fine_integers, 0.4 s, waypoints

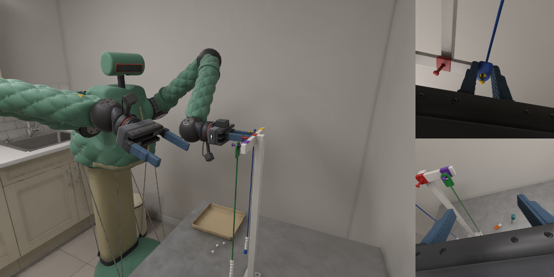R 818 -491 470, 94 8 -34, 9 -100 0, 110. L 918 -236 462, 100 9 0, -9 100 0, 24. Camera 1167 -895 657, -50 82 -28, 85 52 1
81834,-49111,47046,-25287,-1079,-17709,10956,91757,-23611,46185,-714,15700,682,2412

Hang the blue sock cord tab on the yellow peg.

81830,-49084,47057,-25285,-1251,-17697,10956,91747,-23647,46187,-715,15702,674,4588
